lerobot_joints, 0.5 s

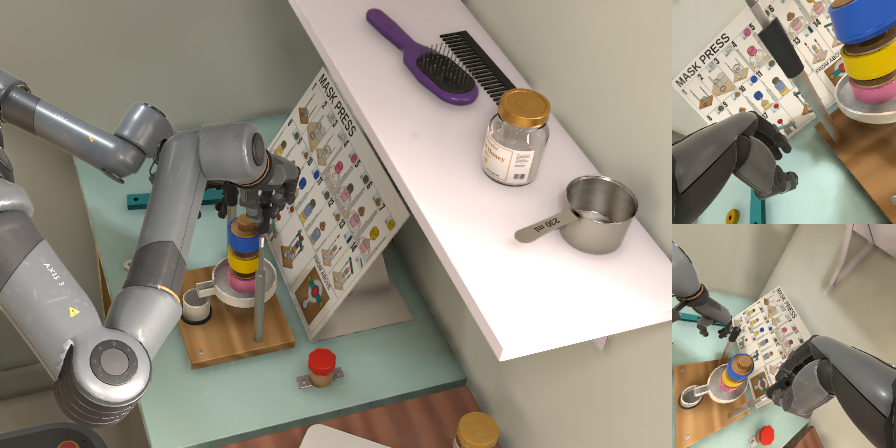R joints 25 62 -35 136 51 -68 27, 480 -115 302, 0 0 -100, 77 64 0, 9, tips 17 34 123, 25 60 124, 6 59 124, -14 43 56. L joints -2 35 -44 113 -8 -63 57, 458 141 82, 0 0 -100, -100 0 0, 28, tips 16 -25 123, 26 -69 125, 6 -69 125, -13 -40 67. Torso joints 762. Base. Camera 139 -1202 1350, 29 67 -68, 94 -32 8
{"right_j1.pos": 24.9, "right_j2.pos": 62.0, "right_j3.pos": -35.3, "right_j4.pos": 136.4, "right_j5.pos": 51.0, "right_j6.pos": -67.8, "right_j7.pos": 26.8, "right_grip.pos": 10, "right_thumb_x.pos": 17.0, "right_thumb_y.pos": 33.7, "right_thumb_z.pos": 122.8, "right_index_x.pos": 24.7, "right_index_y.pos": 60.2, "right_index_z.pos": 124.2, "right_middle_x.pos": 5.6, "right_middle_y.pos": 59.0, "right_middle_z.pos": 124.0, "right_ring_x.pos": -13.6, "right_ring_y.pos": 43.2, "right_ring_z.pos": 56.1, "left_j1.pos": -2.3, "left_j2.pos": 34.5, "left_j3.pos": -44.5, "left_j4.pos": 113.2, "left_j5.pos": -8.2, "left_j6.pos": -63.0, "left_j7.pos": 56.9, "left_grip.pos": 29, "left_thumb_x.pos": 16.3, "left_thumb_y.pos": -24.7, "left_thumb_z.pos": 123.4, "left_index_x.pos": 25.5, "left_index_y.pos": -69.2, "left_index_z.pos": 125.0, "left_middle_x.pos": 5.6, "left_middle_y.pos": -69.2, "left_middle_z.pos": 124.5, "left_ring_x.pos": -13.1, "left_ring_y.pos": -40.3, "left_ring_z.pos": 66.7, "t1.pos": 762.0, "forward.pos": 0.0, "left.pos": 0.0, "turn_left.pos": 0.0}

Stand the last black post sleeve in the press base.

{"right_j1.pos": 24.3, "right_j2.pos": 61.7, "right_j3.pos": -35.9, "right_j4.pos": 136.1, "right_j5.pos": 49.9, "right_j6.pos": -67.1, "right_j7.pos": 26.7, "right_grip.pos": 0, "right_thumb_x.pos": 19.7, "right_thumb_y.pos": 52.3, "right_thumb_z.pos": 116.3, "right_index_x.pos": 23.7, "right_index_y.pos": 50.5, "right_index_z.pos": 121.0, "right_middle_x.pos": 5.6, "right_middle_y.pos": 50.5, "right_middle_z.pos": 120.0, "right_ring_x.pos": -13.4, "right_ring_y.pos": 42.7, "right_ring_z.pos": 56.3, "left_j1.pos": -2.4, "left_j2.pos": 34.5, "left_j3.pos": -44.5, "left_j4.pos": 113.2, "left_j5.pos": -8.2, "left_j6.pos": -63.0, "left_j7.pos": 56.9, "left_grip.pos": 29, "left_thumb_x.pos": 16.3, "left_thumb_y.pos": -24.8, "left_thumb_z.pos": 123.4, "left_index_x.pos": 25.9, "left_index_y.pos": -69.2, "left_index_z.pos": 125.0, "left_middle_x.pos": 5.6, "left_middle_y.pos": -69.2, "left_middle_z.pos": 124.5, "left_ring_x.pos": -13.3, "left_ring_y.pos": -40.5, "left_ring_z.pos": 65.9, "t1.pos": 762.0, "forward.pos": 0.0, "left.pos": 0.0, "turn_left.pos": 0.0}
